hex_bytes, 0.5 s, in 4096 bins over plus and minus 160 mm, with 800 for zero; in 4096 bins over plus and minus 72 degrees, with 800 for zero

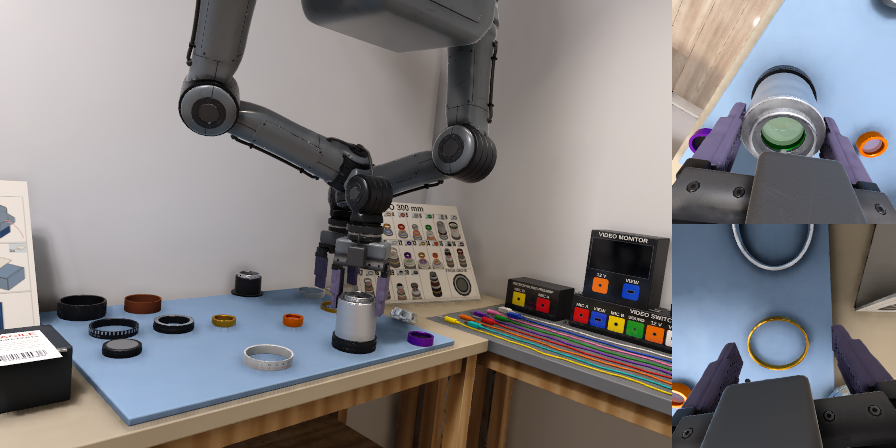R 26 260 1265, 0 100 0, 75 0 67, 94. L 64 241 971, 0 100 0, -94 0 34, 76. Base. Camera 334, 1 10 100, 100 -9 0

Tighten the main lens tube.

8008008008008008000048028068047FE806AF055D800800800
